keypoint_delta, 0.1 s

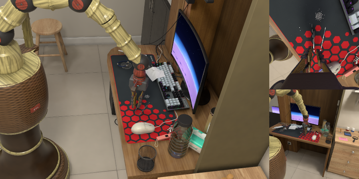R 96 1138 1219, 1 100 0, 95 0 -31, 16. Camera 1193, 5 65 76, 100 -7 0

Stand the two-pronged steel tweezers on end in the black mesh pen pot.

R500505500501499500501499500
